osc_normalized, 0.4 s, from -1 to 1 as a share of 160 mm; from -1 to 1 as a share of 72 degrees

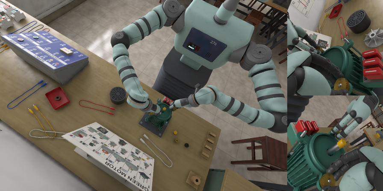R 467 -42 974, 0 -2 -100, -41 91 -2, 17, tips 12 24 104, 21 54 105, 6 54 105. L 368 54 974, -1 2 -100, -63 77 2, 17, tips 13 -25 104, 20 -55 105, 5 -55 105. Base. Camera 748 -42 1659, -44 -12 -89, -52 84 15

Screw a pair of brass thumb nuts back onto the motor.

[-0.006, -0.004, 0.001, -0.006, -0.004, -0.629, 0.95, 0.000, 0.000, 0.000, 0.000, 0.000, 0.000, 0.000, 0.000, 0.000, 0.008, -0.006, 0.001, -0.004, 0.000, -0.630, 0.94, 0.000, 0.000, 0.000, 0.000, 0.000, 0.000, 0.000, 0.000, 0.000, 0.000, 0.000, 0.000]
